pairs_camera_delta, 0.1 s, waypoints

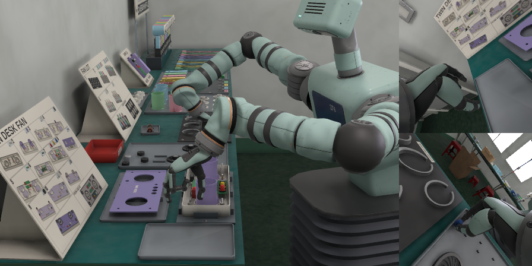R 44 27 1963, 1 96 29, 99 -5 13, 2, tips 13 28 104, 14 47 105, 5 37 58. L -32 136 1224, 2 96 29, 98 -8 20, 36, tips 13 -6 104, 13 -73 105, 5 -36 62. Base. Camera 618, -1 -96 -29

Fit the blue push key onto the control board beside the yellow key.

R: position x=+0 y=-9 z=-3 rotation rx=+0.6 ry=-0.5 rz=-0.3 grip=-2 thumb thumb_x=+1 thumb_y=+5 thumb_z=-1 index index_x=+1 index_y=-5 index_z=-2 middle middle_x=+0 middle_y=+0 middle_z=-2 | L: position x=+0 y=+0 z=+0 grip=+1 thumb thumb_x=+0 thumb_y=+0 thumb_z=+0 index index_x=+0 index_y=+0 index_z=+0 middle middle_x=+0 middle_y=+0 middle_z=-1 | base forward=+0 left=+0 turn_left=+0.0
